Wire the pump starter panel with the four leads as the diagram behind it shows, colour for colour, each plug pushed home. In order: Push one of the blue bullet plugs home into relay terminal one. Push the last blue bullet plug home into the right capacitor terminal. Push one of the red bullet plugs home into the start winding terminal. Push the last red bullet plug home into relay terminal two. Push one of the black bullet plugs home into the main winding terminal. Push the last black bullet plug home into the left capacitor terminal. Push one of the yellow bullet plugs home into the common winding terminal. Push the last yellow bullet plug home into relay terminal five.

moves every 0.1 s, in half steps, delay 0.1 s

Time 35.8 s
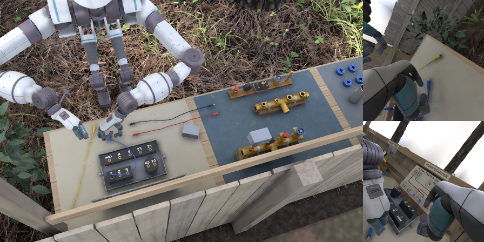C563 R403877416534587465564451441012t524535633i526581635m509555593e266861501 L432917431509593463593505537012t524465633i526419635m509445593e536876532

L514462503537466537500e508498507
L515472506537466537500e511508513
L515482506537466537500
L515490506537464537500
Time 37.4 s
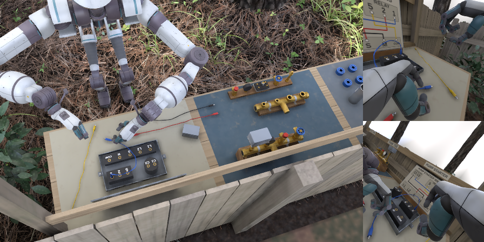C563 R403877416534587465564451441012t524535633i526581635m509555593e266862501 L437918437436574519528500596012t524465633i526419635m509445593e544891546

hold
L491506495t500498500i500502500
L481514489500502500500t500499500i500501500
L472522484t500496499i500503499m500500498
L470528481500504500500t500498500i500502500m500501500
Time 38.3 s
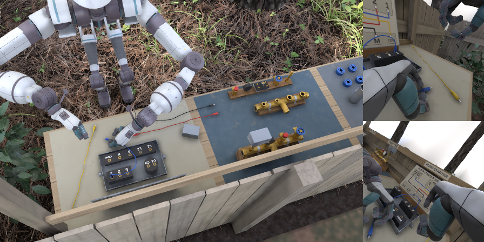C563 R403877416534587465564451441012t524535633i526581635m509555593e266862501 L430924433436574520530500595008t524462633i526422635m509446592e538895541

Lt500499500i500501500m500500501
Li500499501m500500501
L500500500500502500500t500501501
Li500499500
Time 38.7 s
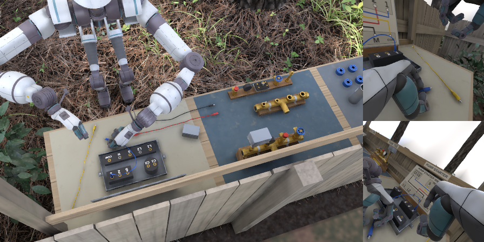C563 R403877416534587465564451441012t524535633i526581635m509555593e266862501 L430925432436574520530500595006t524461633i526423635m509446593e537895540

hold
hold
L498502499
L497506496e499494497
L497508496e499494497
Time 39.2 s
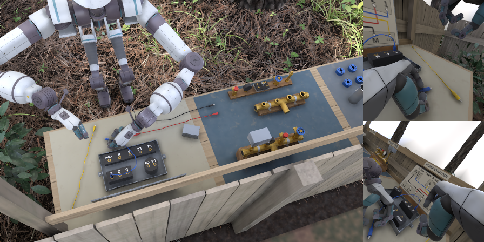C563 R403877416534587465564451441012t524535633i526581635m509555593e266861501 L430925432436574521531500595007t524461633i526422635m509446593e537895540

L497506496e498498499
L497506496e497504498
L497506496
hold
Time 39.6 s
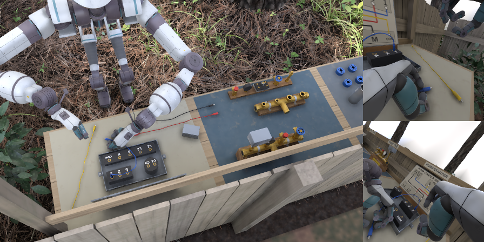C563 R403877416534587465564451441012t524535633i526581635m509555593e266861501 L429926432436574521531500595007t524461633i526422635m509446593e536895539

hold
hold
hold
L498502499
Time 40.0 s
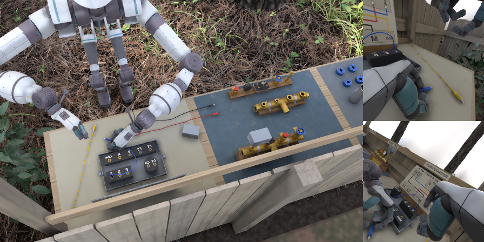C563 R403877416534587465564451441012t524535633i526581635m509555593e266861501 L429927431436574521531500595007t524461633i526422635m509446593e536895539

L497504498
L497506498
L497506496
L500500500
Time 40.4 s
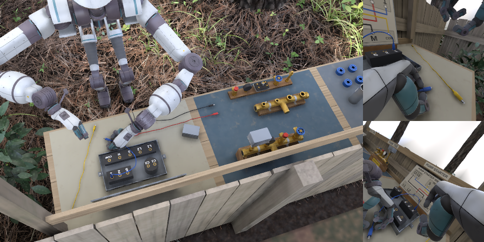C563 R403877416534587465564451441012t524535633i526581635m509555593e266861501 L429927431436574521531500595007t525462633i526422635m509446593e536896539

hold
hold
hold
hold
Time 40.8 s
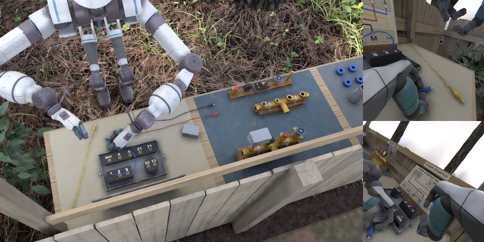C563 R403877416534587465564451441012t524535633i526581635m509555593e266861501 L429927431436574521531500595007t524462633i526422635m509446593e536896539

hold
L500494500
L500490500
L497492501
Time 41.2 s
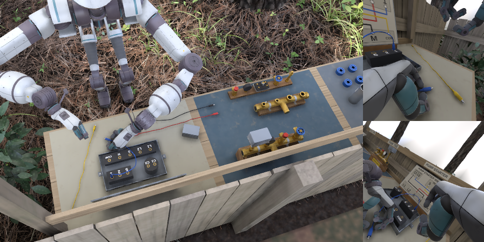C563 R403877416534587465564451441012t524535633i526581635m509555593e266861501 L429927431436574521531500595007t524462633i526422635m509446593e536895539

L496502503
L497508501
L498510499
hold
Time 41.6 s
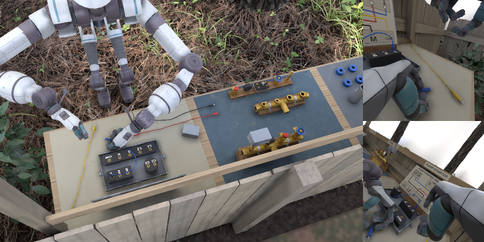C563 R403877416534587465564451441012t524535633i526581635m509555593e266861501 L428927431436574521531500595007t524462633i526422635m509446593e536896539

L500504500
hold
hold
hold
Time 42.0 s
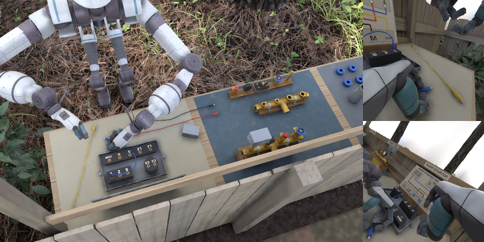C563 R403877416534587465564451441012t524535633i526581635m509555593e266861501 L428927431436574521531500595007t525461633i526422635m509446593e536896539

hold
Lt499499500i500501500
Lt499495500i500505500
hold
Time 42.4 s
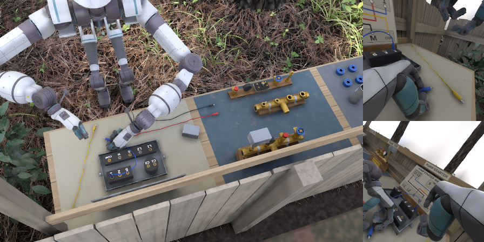C563 R403877416534587465564451441012t524535633i526581635m509555593e266861501 L428927431436574521531500595005t525460633i526424635m509446593e536896539

Li500505500
Lt499497500i500505500
Li500505500
Lt499497500i500499500
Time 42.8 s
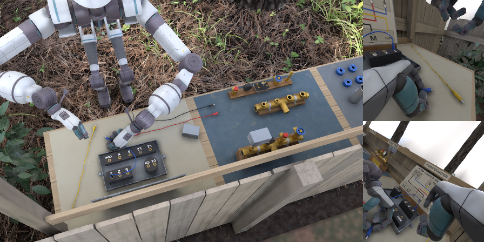C563 R403877416534587465564451441012t524535633i526581635m509555593e266861501 L428927431436574521531500595000t525456633i527430636m509446593e536896539

Lt499500499i500502499
Lt500497498i501504498m500500497
Lt500498499m500500496
Lm500501496
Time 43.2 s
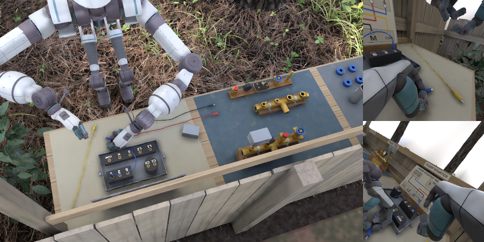C563 R403877416534587465564451441012t524535633i526581635m509555593e266861501 L428927431436574521531500595000t525456633i527430635m509446591e536896539

Lt500497499i501504498m500500496
Lt500496499i501505498m500500496
Lt500495498
Li501506497m500500497
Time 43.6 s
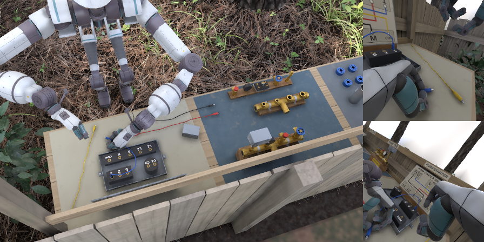C563 R403877416534587465564451441012t524535633i526581635m509555593e266861501 L428927431436574521531500595000t525456633i528430635m509446586e536896539

hold
Lt500493498i501507497m500499497
hold
Lt500492497i501508496m500499497
hold
Li501509495m500500497
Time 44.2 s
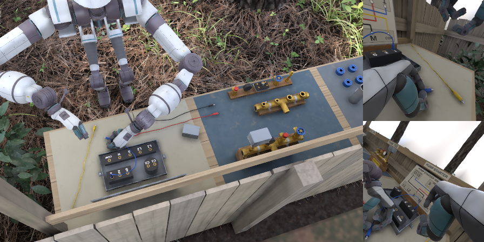C563 R403877416534587465564451441012t524535633i526581635m509555593e266861501 L428927431436574521531500595000t525456633i527431636m509445581e536896539

hold
hold
L501478498492504493500
L504452497484510487500
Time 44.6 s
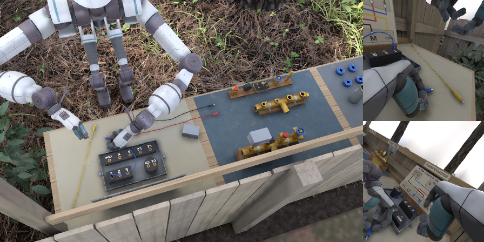C563 R403877416534587465564451441012t524535633i526581635m509555593e266861501 L428926431438575520532501595000t524456633i527431636m509445579e536895539

L509426491474518476500
L517420486466524467500t500494497i501507497m500499499e505434478
L526414478462528465500t500495497i501506497e502428476
L536418472463532463500t500496498i501505498e497432476
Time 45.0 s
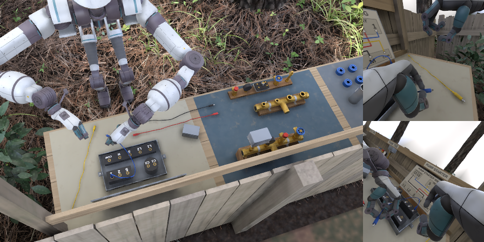C563 R403877416534587465564451441012t524535633i526581635m509555593e266861501 L433911428457590510548513587000t524456633i527431636m509444578e537883535

L546420462467534465500m500500501e491436472
L555422455469536465500t501496498
L569426447472540468500
L576432442473542474500t501495498i501505497
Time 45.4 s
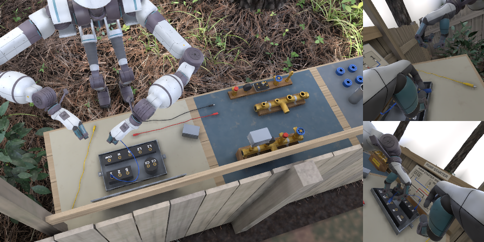C563 R403877416534587465564451441012t524535633i526581635m509555593e266861501 L445895418481598496572516568000t524456633i527431636m509444579e534871529

L581442437472542480500t501494497i501506497
L584452435469542485500t501493497e476478477
L581466437463542489500t501492496i501507496e480490482
L576476442457540490500t501491496i501508495m500500499e487500490
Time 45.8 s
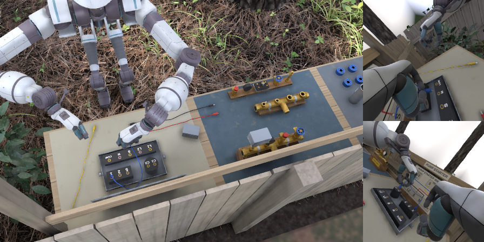C563 R403877416534587465564451441012t524535633i526581635m509555593e266861501 L463885405489597479590519539000t524456633i527431636m509444579e529867524

L567492450454536488500i502508495
L561500456450534486500t501492496i501507496
L552512465449532485500t501493497
L544522470450530483500t501495498i501504498
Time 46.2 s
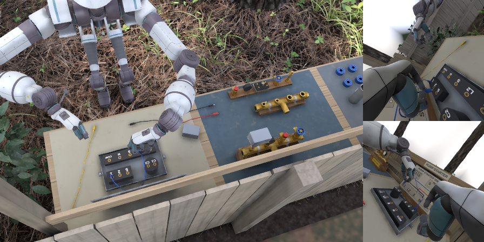C563 R403877416534587465564451441012t524535633i526581635m509555593e266861501 L475884394488586450598518508000t524456633i527431636m509444578e528871524

L537530475450528483500e513540518
L529536482451524484500m500500501e515544522
L518544487467516489500
L509544491485508494500
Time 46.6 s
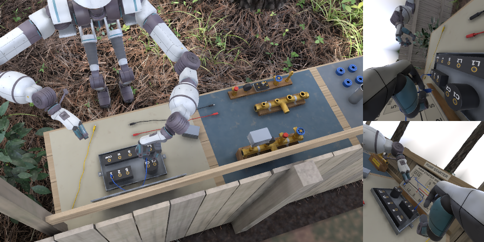C563 R403877416534587465564451441012t524535633i526581635m509555593e266861501 L481891389486568428599507487000t524456634i528431636m509444579e530880528

L503530495495502497500
L501514498
hold
hold
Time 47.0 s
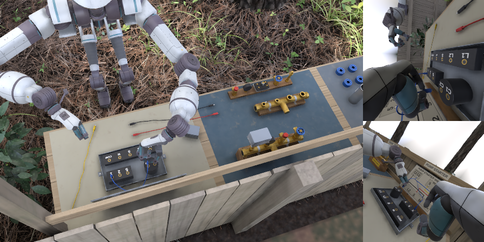C563 R403877416534587465564451441012t524535633i526581635m509555593e266861501 L482895389486567427599506486000t524456634i528431636m509444579e530883528

L500500500
hold
L500502500
L500512500497500498500
L501522503493500496500
L501528503492500493500
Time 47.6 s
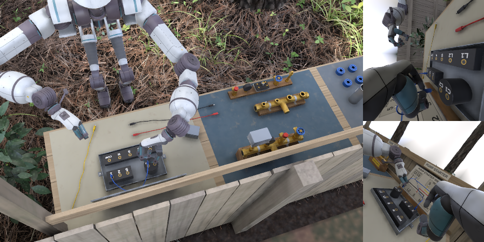C563 R403877416534587465564451441012t524535633i526581635m509555593e266861501 L482896389487566426599504486000t524456634i528431636m509444579e530884529

L501524503492500493500
L500518500
hold
hold
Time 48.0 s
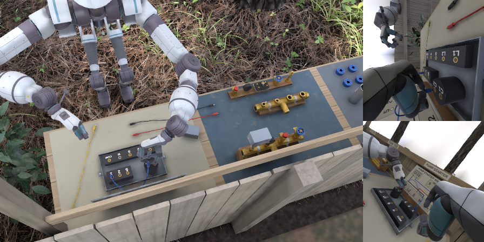C563 R403877416534587465564451441012t524535633i526581635m509555593e266861501 L482900389489563423599500486000t524456634i528431636m509444579e531887531

hold
L500502500
L500506500
L498508499
L499508497
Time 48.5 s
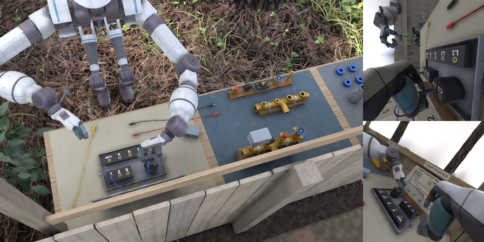C563 R403877416534587465564451441012t524535633i526581635m509555593e266861501 L482901389489563423599500486000t524456634i528431636m509444579e531887531

L500508500
L502510501
L502512501t502494497
L501514498i501506497
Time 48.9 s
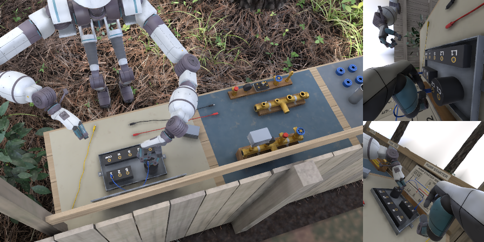C563 R403877416534587465564451441012t524535633i526581635m509555593e266861501 L482902389489563423599500486000t524456633i528431636m509444579e531888531

Lt502493497
L499510497t502492497i501508496
Li501509495
Lt502491496m500500499
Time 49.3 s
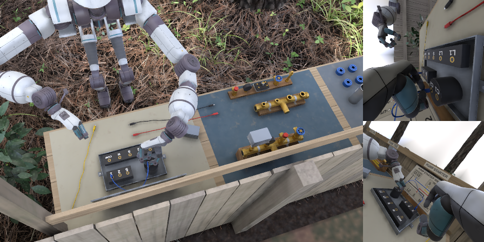C563 R403877416534587465564451441012t524535633i526581635m509555593e266861501 L482903388489563423599500486000t524456633i527430636m509444579e531888531

Li502509495
hold
hold
L502506501t502489495i502511494m500500501
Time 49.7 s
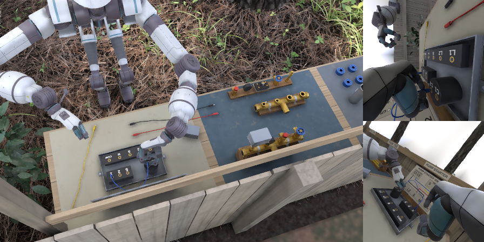C563 R403877416534587465564451441012t524535633i526581635m509555593e266861501 L482903388489563423599500486000t524456633i527430636m509444578e531888531

L504508500t504481490i504519488m500501502e505496503
L506510501t505475485i506524483
L506512501m501500500
L504514500t505474485i506526482m500499499
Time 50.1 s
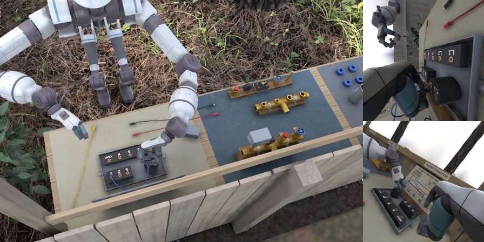C563 R403877416534587465564451441012t524535633i526581635m509555593e266861501 L482904389489563423599500486000t524455633i527430636m509445580e531888531

L505518498t505475485
L505520498
L505520498
L505520498
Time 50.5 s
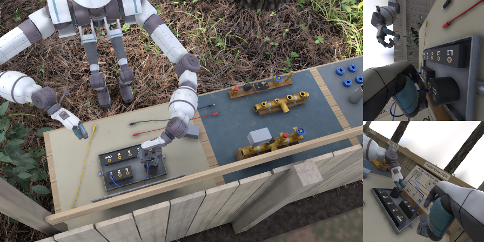C563 R403877416534587465564451441012t524535633i526581635m509555593e266861501 L483905389489563423599501486000t523454633i527430637m509444579e531889531

hold
L505518498
hold
hold
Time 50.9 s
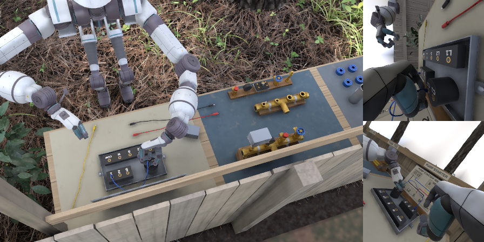C563 R403877416534587465564451441012t524535633i526581635m509555593e266861501 L482906389489563423599501486000t523454633i527430637m509444579e531889531

L506518497
L508520498
L508522498
L509524496
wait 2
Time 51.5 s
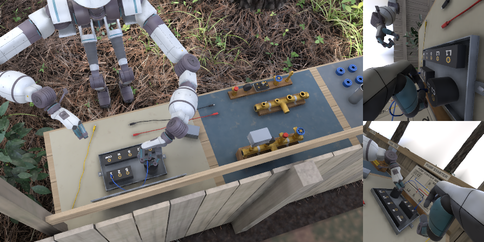C563 R402877416534587465564451441012t524535633i526581635m509555593e266861501 L483906389489562423599501486000t523454633i527430637m509444579e531890531

hold
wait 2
L508520498
L509522496
L509524496
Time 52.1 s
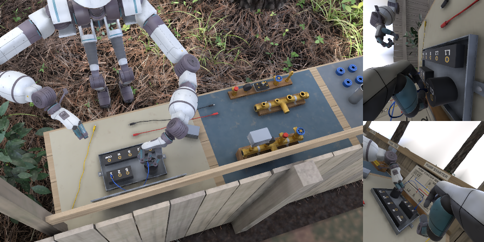C563 R403877416534587465564451441012t524535633i526581635m509555593e266861501 L483907389489563423599501486000t523454633i527430637m509444579e531890531

hold
L510526494
hold
L509526496
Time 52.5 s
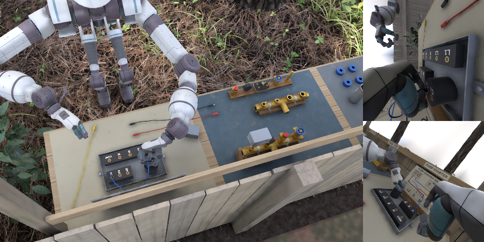C563 R402877416534587465564451441012t524535633i526581635m509555593e266861501 L483907389488563423599501486000t523454633i527430637m509444579e531890531

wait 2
L506520497t502487494i503515492
L504514497t500501500i500501500
L501506498i500499500
L501500498
L499494497t500501500i500499500
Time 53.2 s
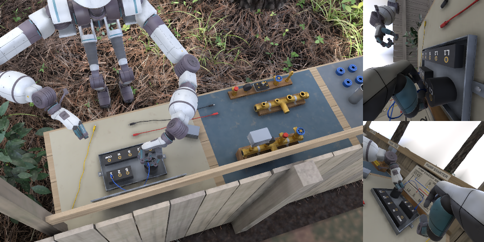C563 R403877416534587465564451441012t524535633i526581635m509555593e266862501 L483907389489563423599501486000t523455633i527429637m509444579e531890531

Lt500502500i500499500
Lt500506500i499495499m500500501
L502498505t501510500i499490498m500501506
L505490528t501511500m500502509
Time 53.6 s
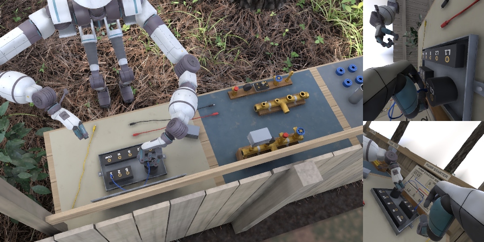C563 R403877416534587465564451441012t524535633i526581635m509555593e266861501 L483906389489563423599500486004t523459633i526425637m509444580e531890531

L508480551503498502500t501505500m500502509e542496539
L511476554519488511500t501500501i500499500m500500507
R505498503 L511478545535476519500m500500505
R529502509499498502500 L513480535545468523500t500499500i500501500
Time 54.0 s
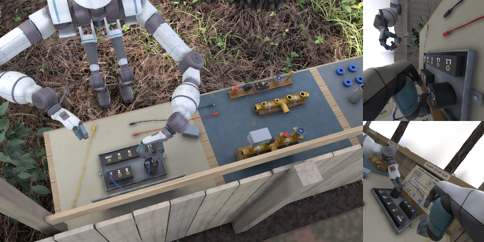C563 R403877416534587465564451441012t524535633i526581635m509555593e266862501 L485903398490569428600506492014t524466633i526418635m509446591e538887538

R558506519498496503500 L516482534546466524500
R590508532497492505500e554506452 L520482534545466523500e521466512
R611508539496490507500e569504442 L523480536543464522500e523464515
R622506545496490507500e582506436 L531478538544462520500e525464521
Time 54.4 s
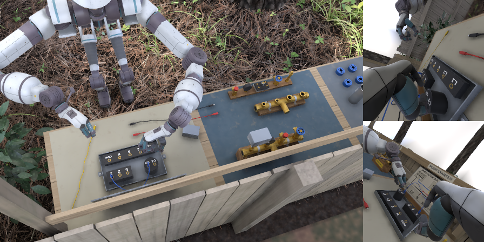C563 R416878421533588465568452444012t524535633i526581635m509555593e276863492 L488899406493587451596520521012t524465633i526419635m509446593e543881541

R622510545496490507500e588508437 L535476540542458519500e526468524
R620510544496490507500e593506440 L545478543539456517500e533468535
R620510544496490507500e597504444 L555474549535454515500e539466545
R620510544495488509500e603504447 L571474558531450515500e547470563
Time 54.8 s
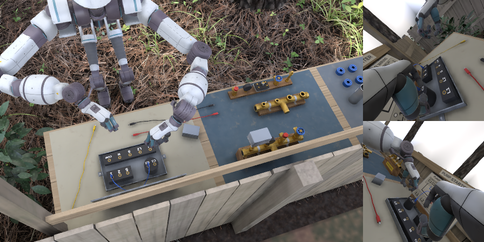C563 R441880430531589465574455450012t524535633i526581635m509555593e295864480 L496895415492596475581521555012t524465633i526419635m509446593e550874547

R620508544493488508500e607502452 L583470565525448516500e553474578
R620510544493488508500e608500457 L595474569519450520500e555482590
R620512544496488507500e613498462 L602476568513454521500e551486597
R620512544496488507500e614496467 L607478567511458525500e546490599
